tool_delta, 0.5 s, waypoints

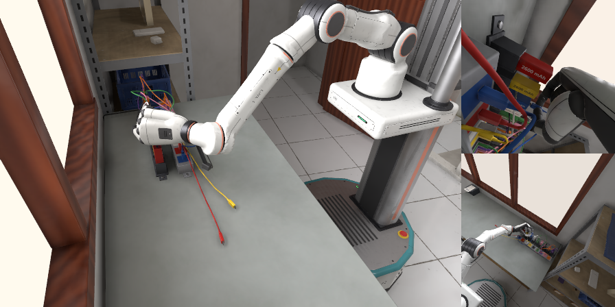R -259 523 866, -39 15 91, -92 -6 -38, 0, tips 25 55 154, 26 77 156, 9 64 89, -14 61 80, -31 59 72. Base. Camera 651, 0 61 80, 100 0 0

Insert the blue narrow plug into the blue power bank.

R502499501500500500500t504522489i506477484m500500501r500501500l501500501
